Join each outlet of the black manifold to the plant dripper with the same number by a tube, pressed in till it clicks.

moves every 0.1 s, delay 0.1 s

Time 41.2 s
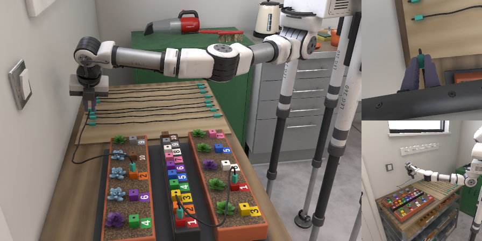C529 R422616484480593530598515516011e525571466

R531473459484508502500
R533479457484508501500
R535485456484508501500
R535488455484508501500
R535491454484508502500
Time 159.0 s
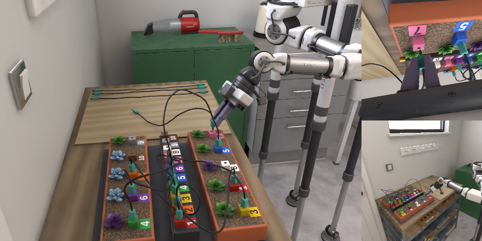C529 R518626473440576478534500406011e644587496

R500500501500500500500
hold
hold
hold
R499499500
R498499501
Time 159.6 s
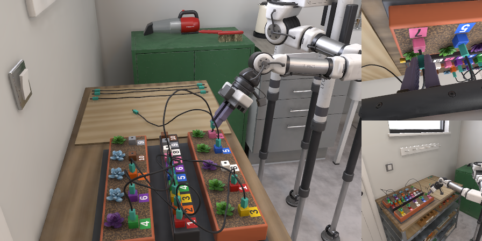C529 R518626473440576478534499406011e643587496

R498500501
R499505501
R500510500500500499500
R500516500500500498500
R500521500501500497500e496510499
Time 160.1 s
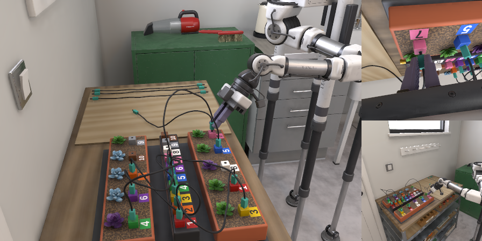C529 R517628473440576477534499406011e643588495

R500521500502500497500
R500519500
R500516500
R500513500502500496500
R500505501502500497500
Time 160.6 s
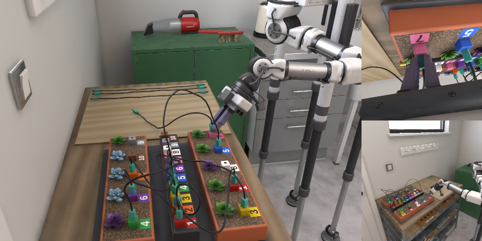C529 R517629473439575477534499406011e643590496

R500499501501500498500
R500497501
hold
hold
R500497501500500501513
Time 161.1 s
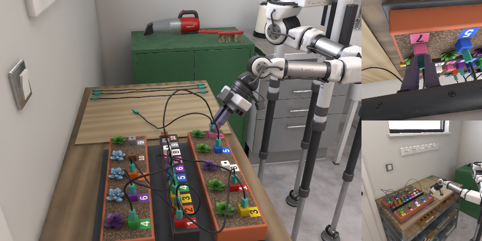C529 R517629473440577478534499406011e643589495

hold
hold
hold
hold
hold
